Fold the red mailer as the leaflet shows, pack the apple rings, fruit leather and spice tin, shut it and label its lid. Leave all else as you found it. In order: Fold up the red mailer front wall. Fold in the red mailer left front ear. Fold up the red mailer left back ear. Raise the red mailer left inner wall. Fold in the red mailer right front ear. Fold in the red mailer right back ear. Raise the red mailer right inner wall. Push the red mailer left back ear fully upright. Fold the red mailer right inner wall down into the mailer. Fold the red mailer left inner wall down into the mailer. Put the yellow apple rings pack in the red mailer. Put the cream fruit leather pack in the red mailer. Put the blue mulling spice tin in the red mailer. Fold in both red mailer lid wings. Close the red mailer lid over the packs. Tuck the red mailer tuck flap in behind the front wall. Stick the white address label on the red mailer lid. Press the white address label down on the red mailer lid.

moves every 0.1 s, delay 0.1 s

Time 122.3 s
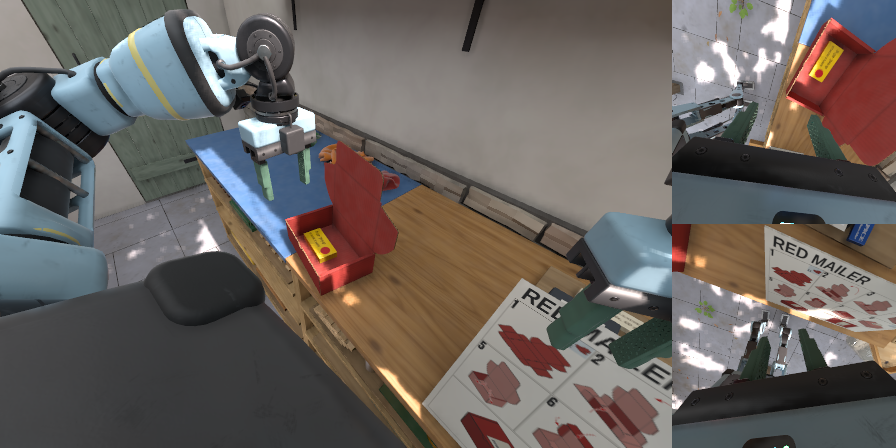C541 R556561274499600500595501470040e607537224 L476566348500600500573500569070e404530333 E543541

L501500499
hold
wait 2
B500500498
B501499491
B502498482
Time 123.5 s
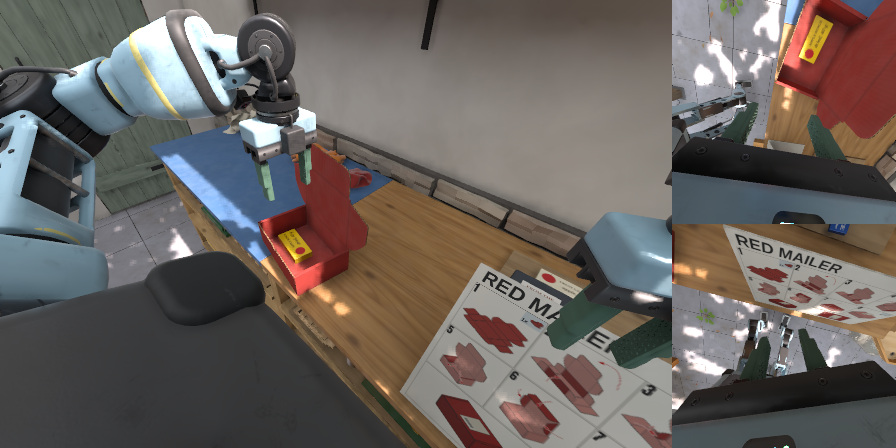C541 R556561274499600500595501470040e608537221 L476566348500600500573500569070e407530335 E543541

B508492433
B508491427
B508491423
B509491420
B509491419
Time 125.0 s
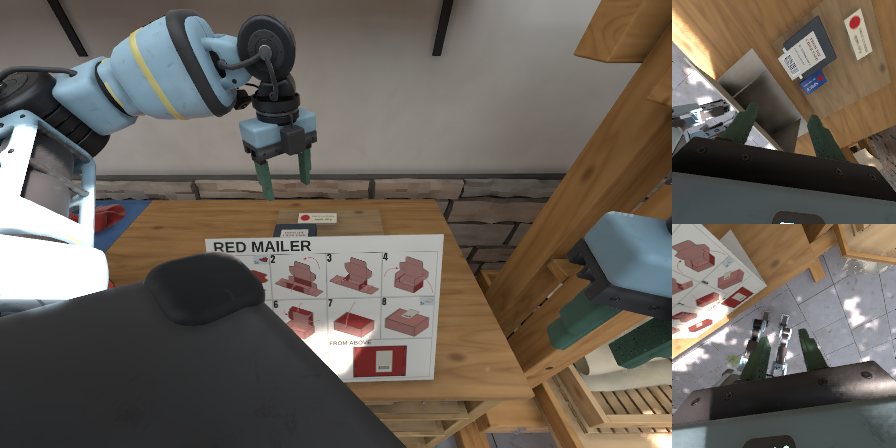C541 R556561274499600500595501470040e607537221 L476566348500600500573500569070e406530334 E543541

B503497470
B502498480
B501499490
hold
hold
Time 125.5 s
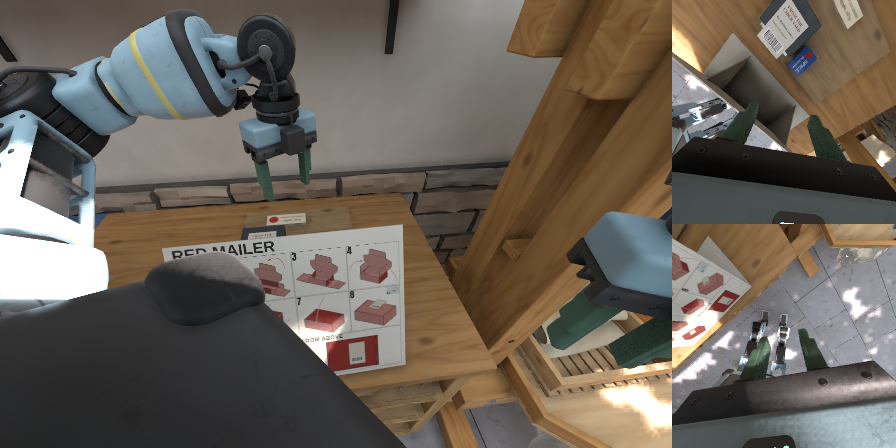C541 R556561274499600500595501470040e607537224 L476566348500600500573500569070e404530333 E543541

hold
hold
L499502503500499500503
L493510517500492499500
L486518533501485498500
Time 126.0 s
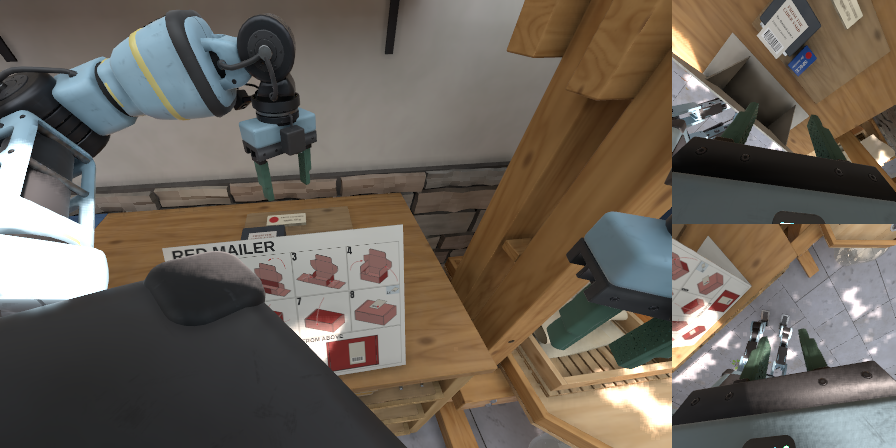C541 R556561274499600500595501470040e607537224 L476566349500600500571500570073e403531333 E543541

L482523541501481498500
L482524541501481497500
L482523541501481497500
L482523541501481498500
L482523542501481498500
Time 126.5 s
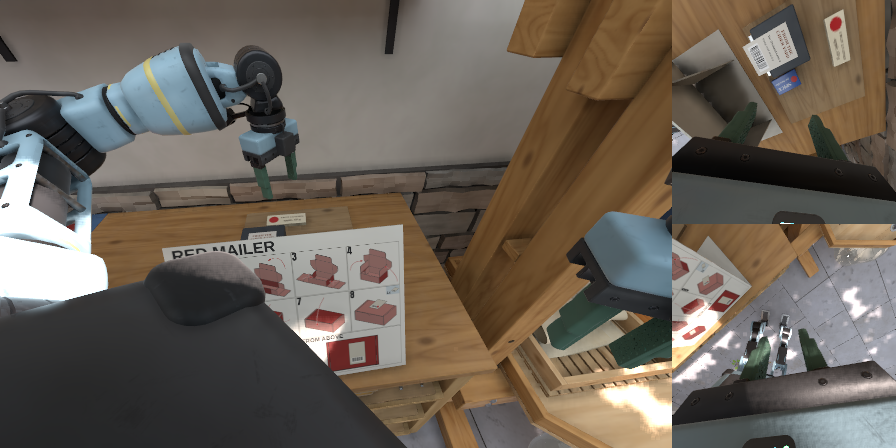C541 R556560274499600500595501470040e607537224 L466580373505600501540497591073e399538332 E543541

L483524542502481498500
L483523542502481497500e504501502
L483523541502481497500e507499504
L482523542502481498500e510500506
L483525540501482498500e513501509
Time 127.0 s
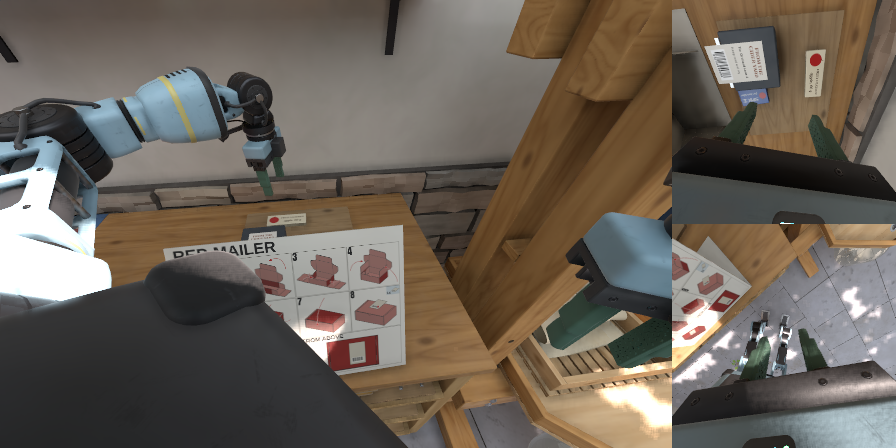C541 R557561274499600500595501470040e607537224 L456593395508600505506494600073e402539334 E543541

L487527536501485498500e515501508
L490529529502488498500
L494534520501493499500
L499536512
L502537508
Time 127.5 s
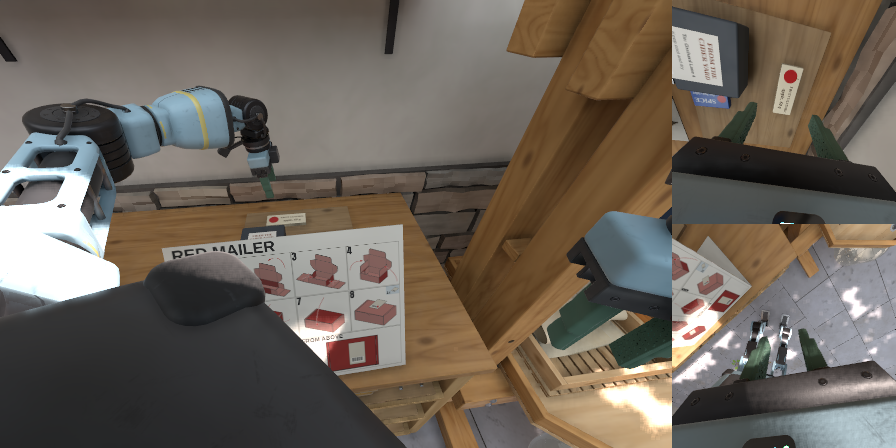C541 R556560274499600500595501470040e607537224 L451609408509599507488494599073e410541338 E543541

L501535506501500500500
L500521504
L500507501
hold
hold
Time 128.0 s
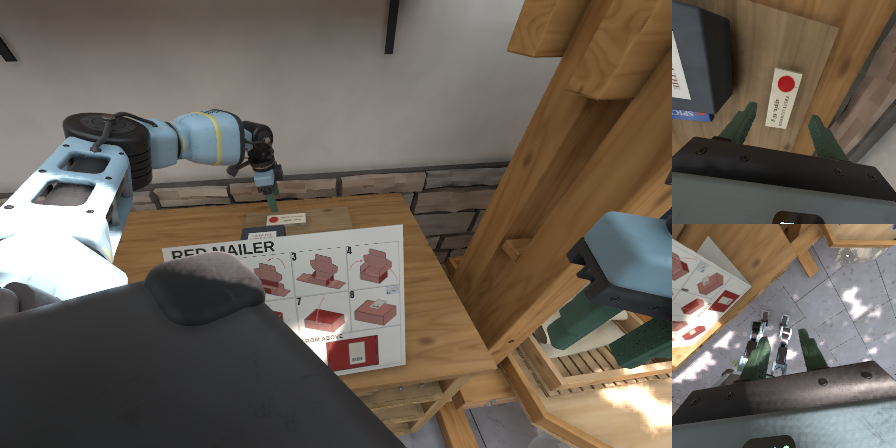C541 R556560274499600500595501470040e607537224 L452618410509599508488493599073e413544340 E543541

hold
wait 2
L499500501
hold
L500500500
hold
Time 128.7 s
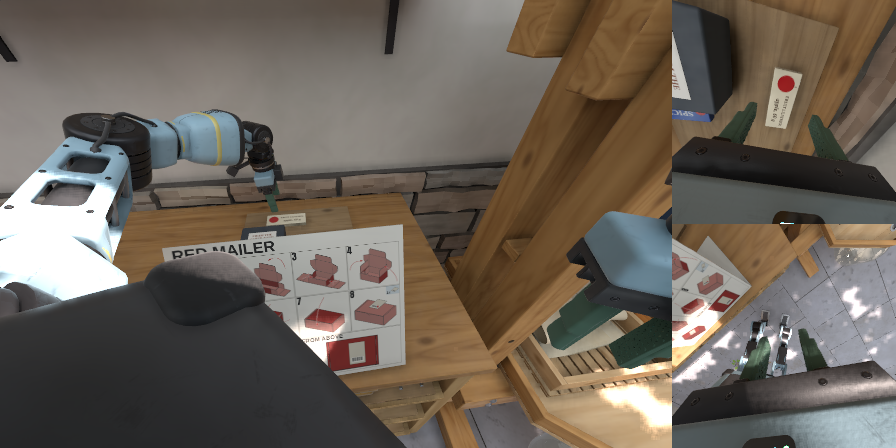C541 R556560274499600500595501470040e607537224 L451618410509599508488493599073e413544340 E543541

hold
L504513501499500501500
L507527502498500501500
L509533502497500502500
L508531503498499502500
L506525502
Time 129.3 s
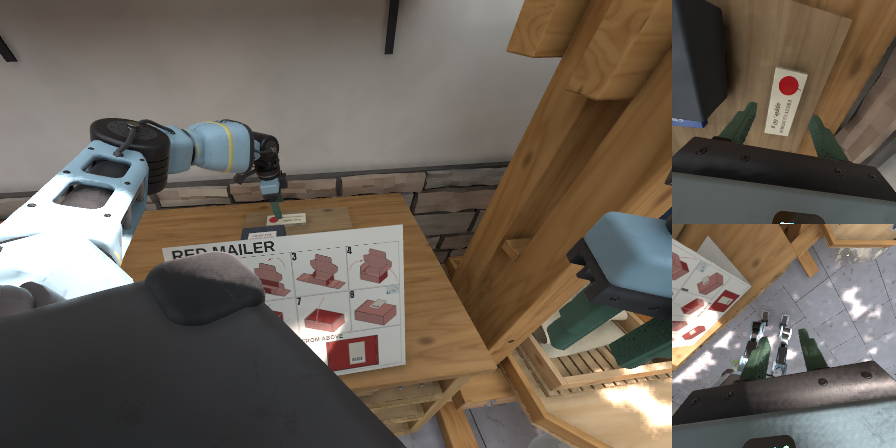C541 R556560274499600500595501470040e607537223 L454629411507600505488496599073e422549343 E543541

L502520501e512506503
L501517500500500500500e510506502
L501516501
L501511500
hold
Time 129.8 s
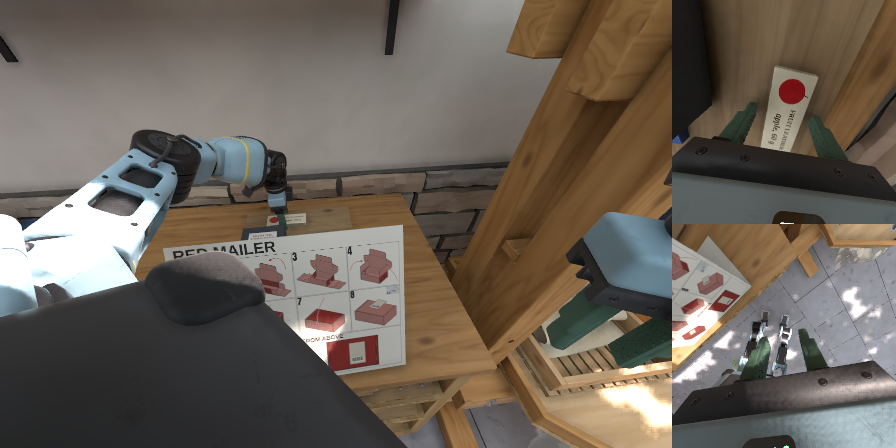C541 R557561274499600500595501470040e607537224 L456640412506600504487497599073e427554344 E543541

hold
L500500500500500500468
hold
hold
hold
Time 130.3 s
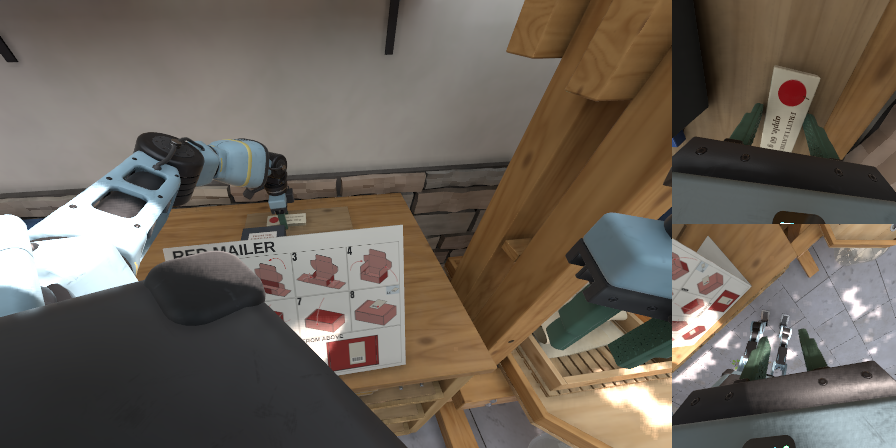C541 R557561274499600500595501470040e607537224 L456640412506600504487497599050e427554344 E543541

hold
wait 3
L499485499
L498468499
L497456499
L497453498
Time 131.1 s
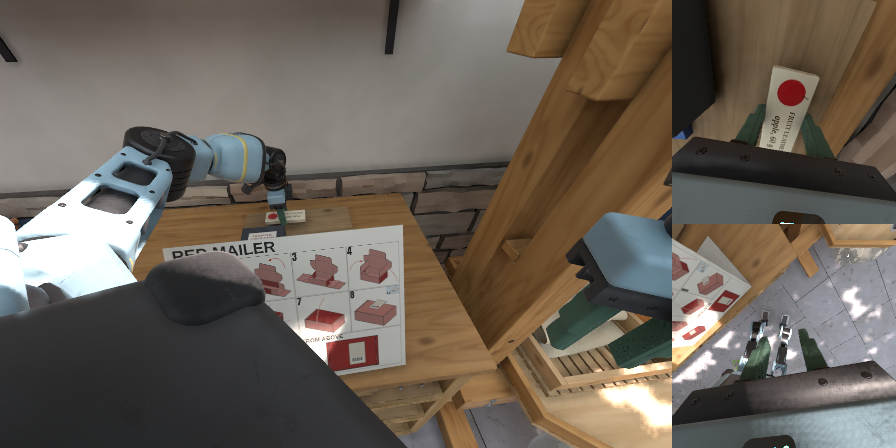C541 R557561274499600500595501470040e607537224 L455631411506600505487496599049e422548343 E543541

L499451495500502500500
L502451489500505500500
L506454480499511500500
L510459471499516500500
L512462466499519500500
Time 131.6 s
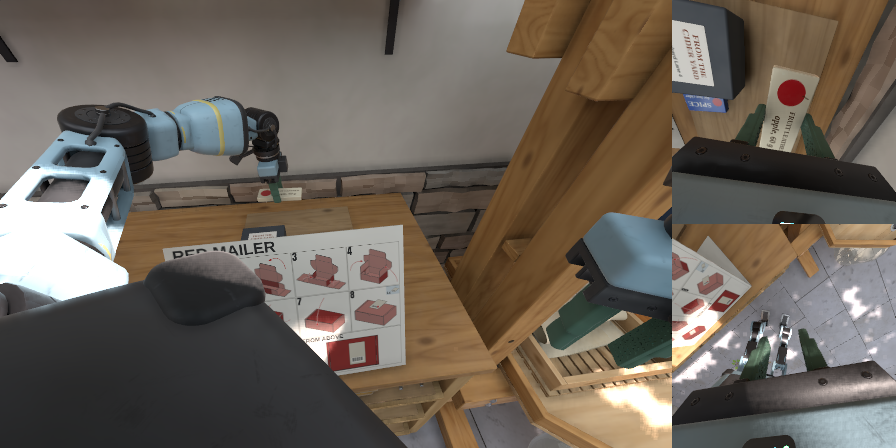C541 R557561274499600500595501470040e607537224 L456606405507600504499496600049e410540338 E543541

Re500499500 L513462465499520500500e482491490
L514462465499520500500
L513463464499520500500
L514465463499521500500
L515467461499522500500
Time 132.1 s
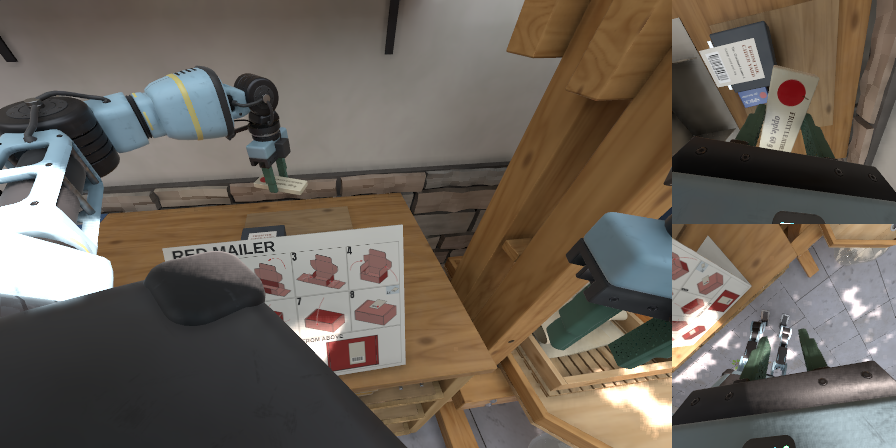C541 R557561274499600500595501470040e607537223 L463586386508600502534496594049e402537333 E543541

L516472458499524500500
L516475456499526500500
L517478455499526500500
L518480454499526500500
L518481452498527500500e504488500
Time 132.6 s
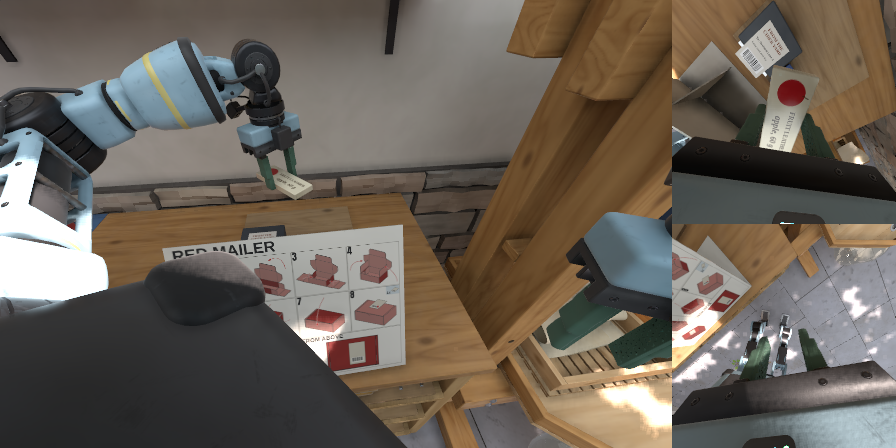C541 R557561274499600500595501470040e607537223 L471572363507600499572496569049e400535332 E543541

L517482455498525500500e505487501
L511488472499516500500
hold
L501500499
hold
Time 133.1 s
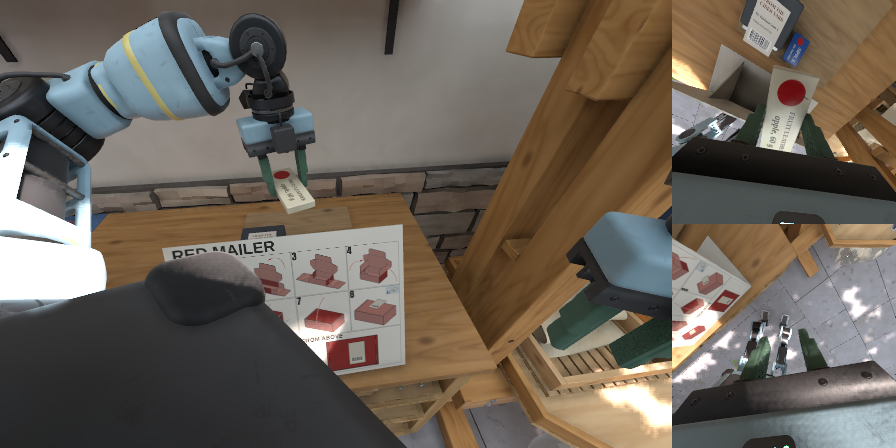C541 R556561274499600500595501470040e607537224 L477566348506600496589496546049e402531332 E543541

hold
B499501505
B498501513
B497502524
B496503533
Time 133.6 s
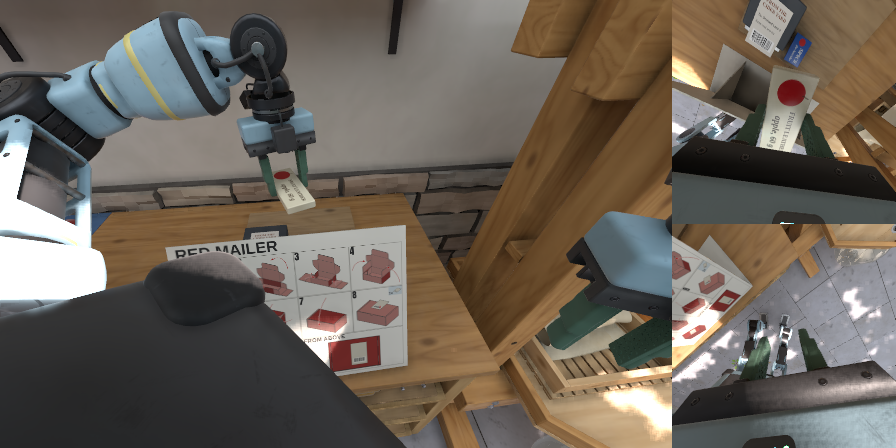C541 R556561274499600500595501470040e606537225 L477566348506600496589497546049e400531331 E543541

B495505542
B493506550
B492506557
B491506564
B491507570
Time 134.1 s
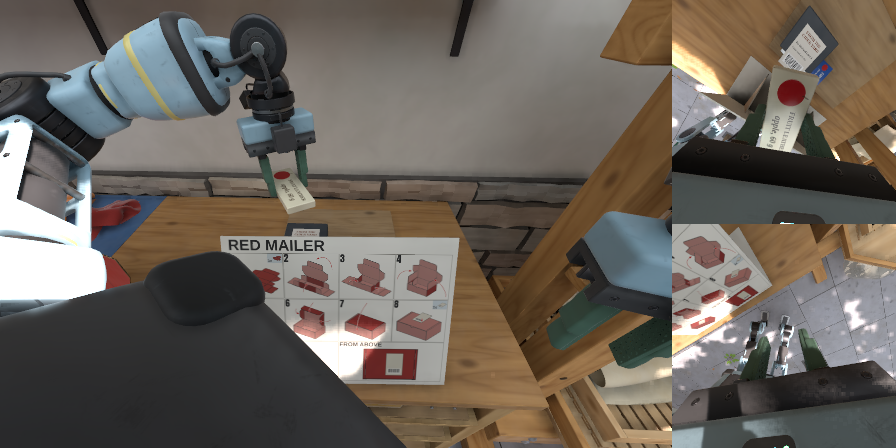C541 R556561274499600500595501470040e606537226 L477566348506600496589496546049e398531330 E543541

B490507575
B490508578
B489508580
B489508582
B489508582
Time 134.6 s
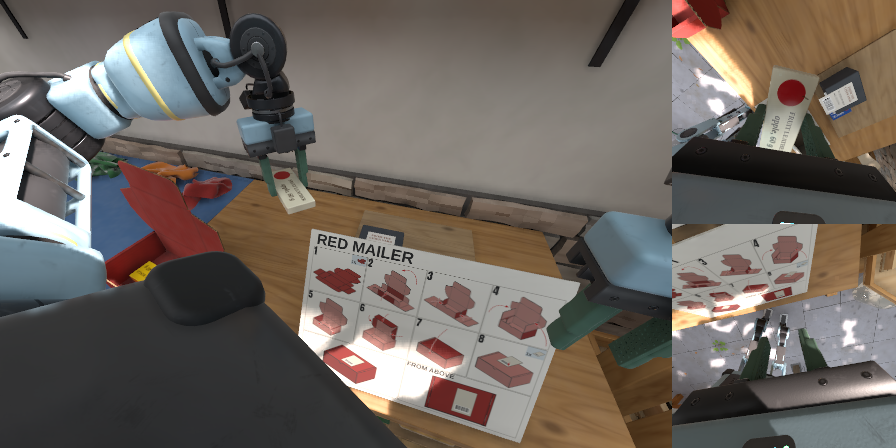C541 R556561274499600500595501470040e606537227 L477566348506600496589496546049e397531329 E543541

B489508582
B489508579
B490508575
B491507571
B491506566
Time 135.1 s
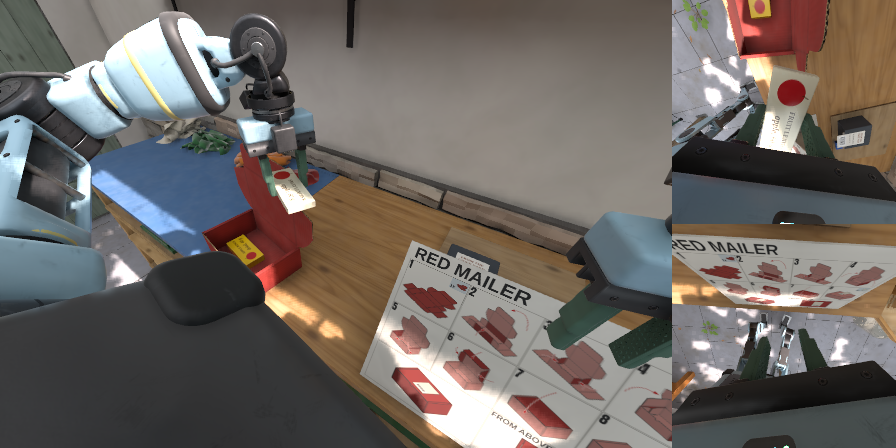C541 R557560274499600500595501470040e606537227 L477566348507600496589496546049e398531330 E543541

B492506559
B493505552
B495505544
B496504535
B497503525
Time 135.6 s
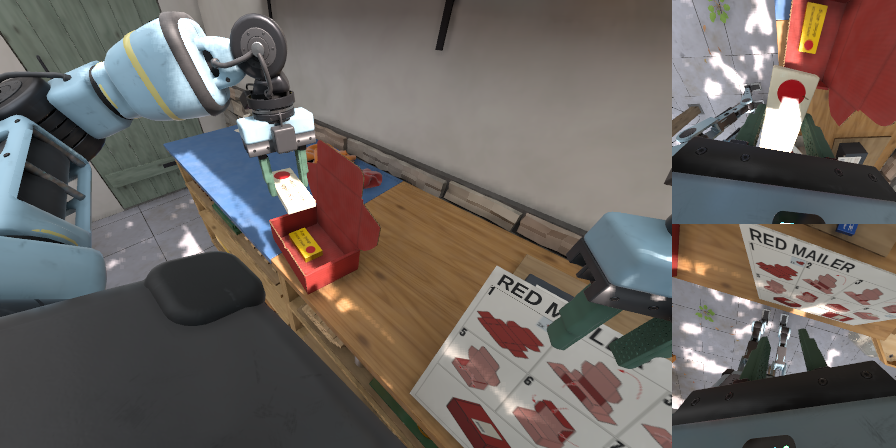C541 R557560274499600500595501470040e607537223 L477566348507600496589496546049e402532332 E543541

B498501516
hold
hold
hold
hold
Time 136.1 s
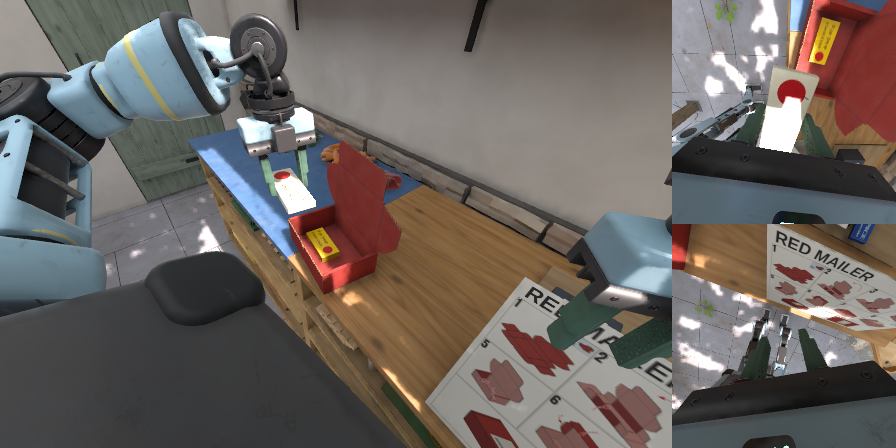C541 R556561274499600500595501470040e607537224 L477566348506600496589496546049e402531332 E543541

hold
hold
hold
hold
L503515515
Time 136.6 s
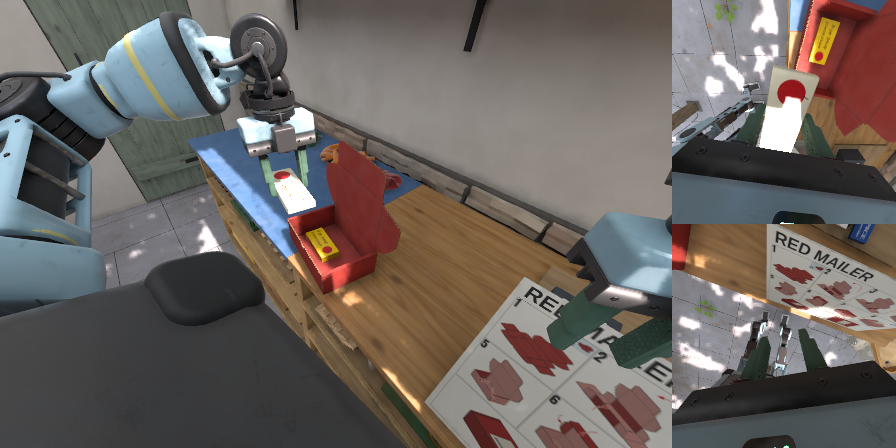C541 R556561274499600500595501470040e607537223 L477566348506600496589496546049e402531332 E543541

L506529530
L508537536500499500500
L508536536
L508535535
L508535535500499500500
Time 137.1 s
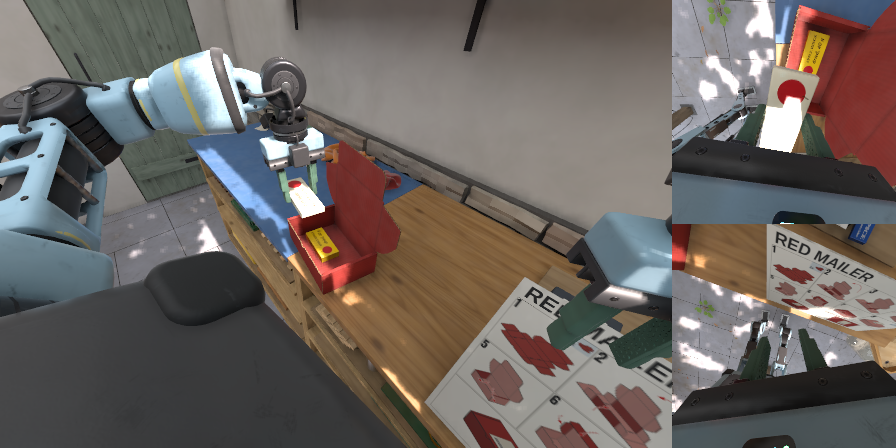C541 R556561274499600500595501470040e607537223 L480583366506600495588497547049e408534336 E543541

L508536535e522500510
L508538534
L508539529
L508541524
L508542519
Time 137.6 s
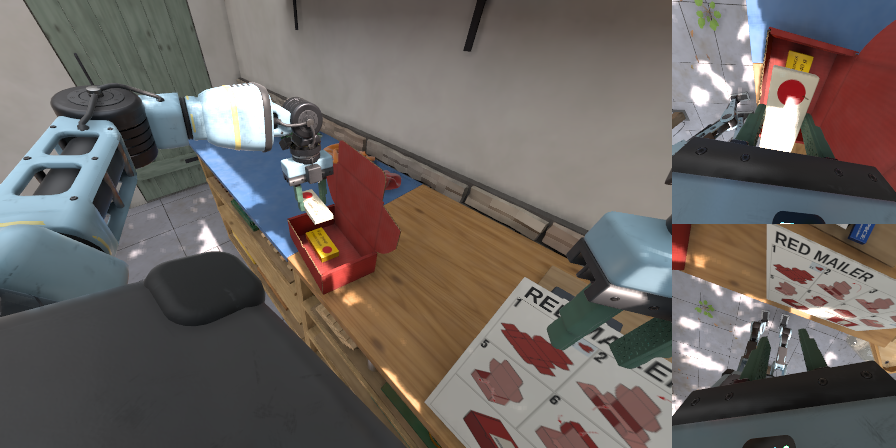C541 R556560274499600500595501470040e607537223 L485603382506600495588497548049e419536341 E543541

L508543514
L506541509e516511505
L504537505
L502534502
L501532500
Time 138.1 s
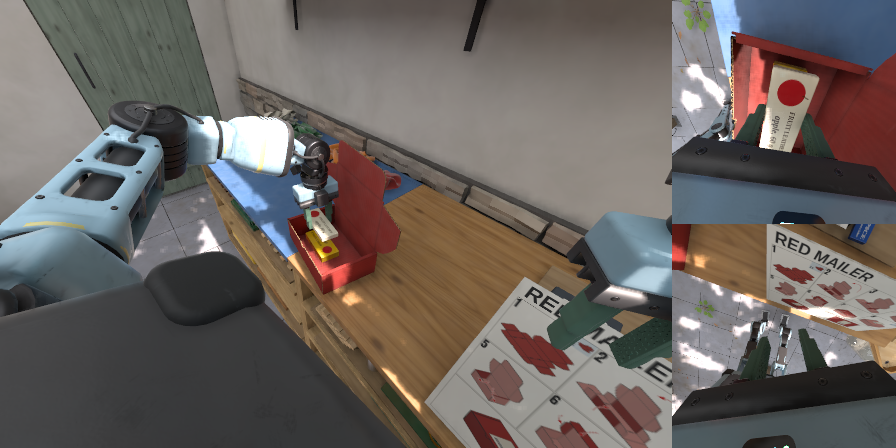C541 R556560274499600500595501470040e607537223 L487624387506600495588497548049e428543344 E543541

L500528499
L500524499
L500518500
L500513500
L500507500
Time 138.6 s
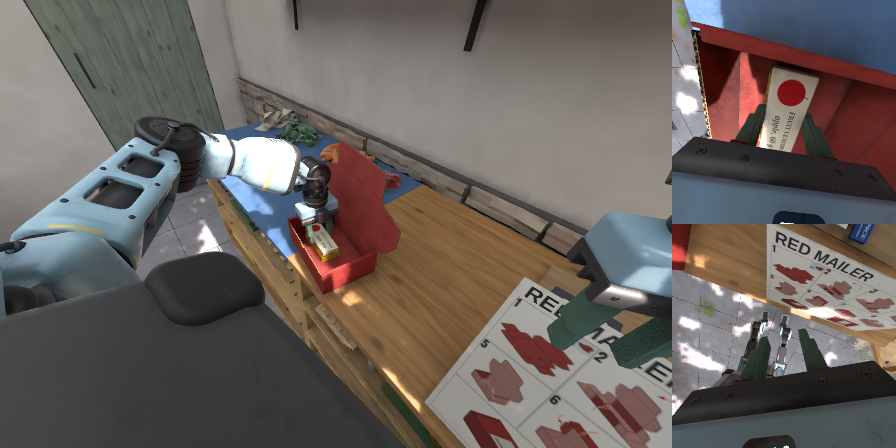C541 R556560274499600500595501470040e607537223 L487636387506600495588497548049e431548345 E543541

hold
hold
hold
L500501500499500500517
hold
L500500500
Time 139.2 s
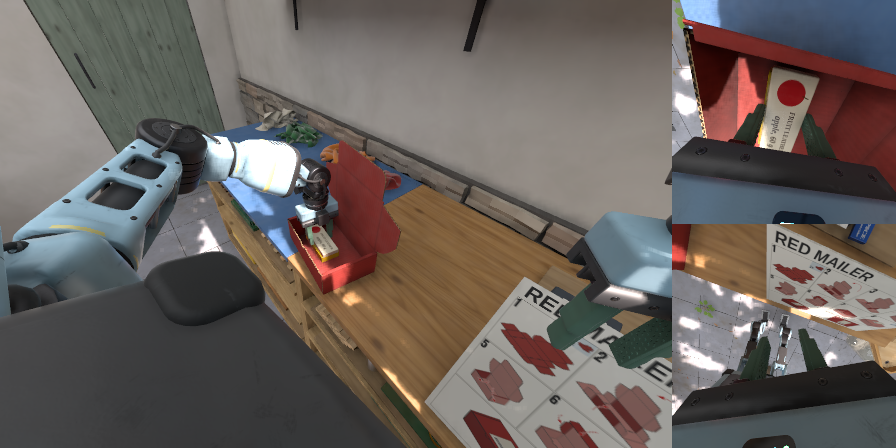C541 R556560274499600500595501470040e607537223 L487636387506600495588497548066e431549345 E543541

L500499500
L500494500
L500486500
L500473500
L500460500e491481498
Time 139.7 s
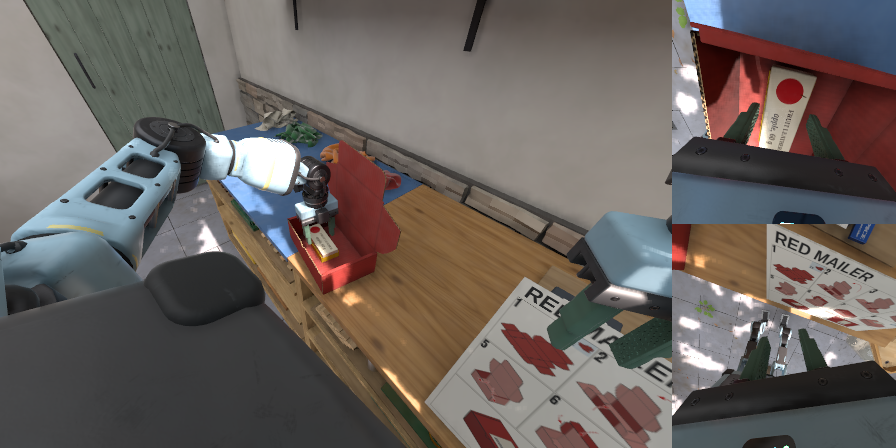C541 R556560274499600500595501470040e607537223 L487632387506600495588497548066e429546345 E543541

L499452498e487478496
L496449493e482479494
L492450488500499501500
L490450484500498501500
L489453478500496501500
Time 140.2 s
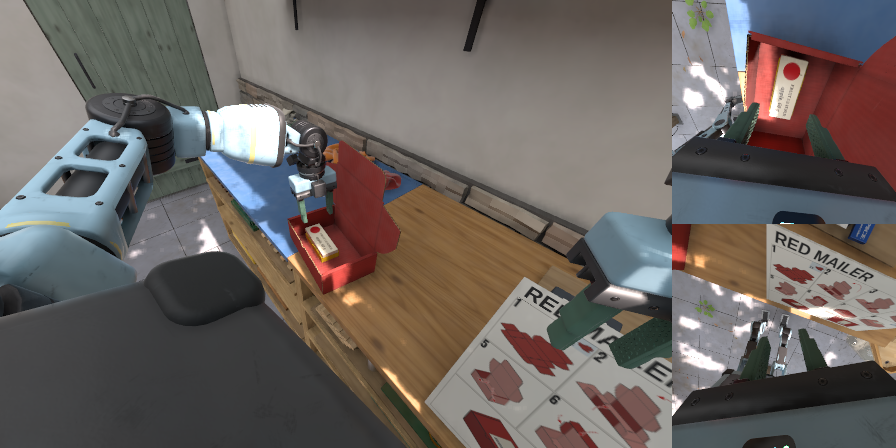C541 R556561274499600500595501470040e607537223 L485607383506600496587497548066e419536341 E543541

L490456471501493501500
L491458466501491502500
L491460464500489503500
L491461463500488503500
L491462462501488503500e487491491
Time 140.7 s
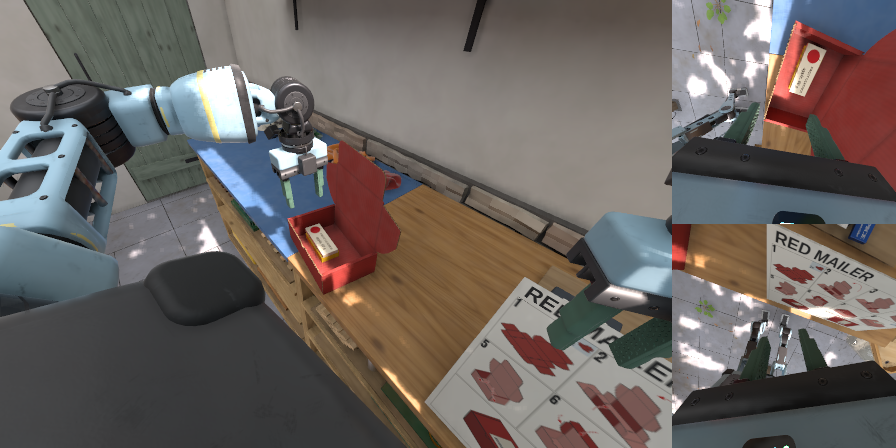C541 R556561274499600500595501470040e607537224 L480584367504600498579498561066e407533336 E543541

L491462462501488503500
L492461462500488502500
L493470471500491502500e495499497
L497486486e499501500
hold
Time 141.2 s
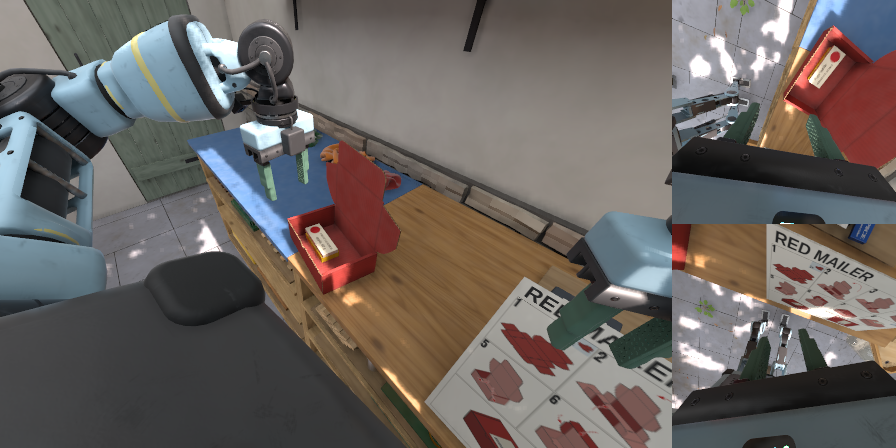C541 R556560274499600500595501470040e607537224 L475566349500600501566499575066e403531333 E543541

hold
hold
L500500499
hold
B501499495
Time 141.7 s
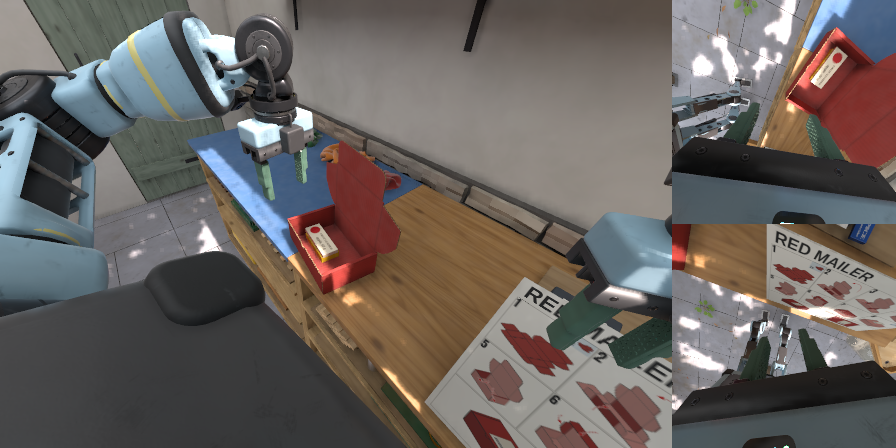C541 R557561274499600500595501470040e607537224 L475566349500600500566500575066e403531333 E543541

B502499487
B503498477
B504496467
B505495458
B506494450
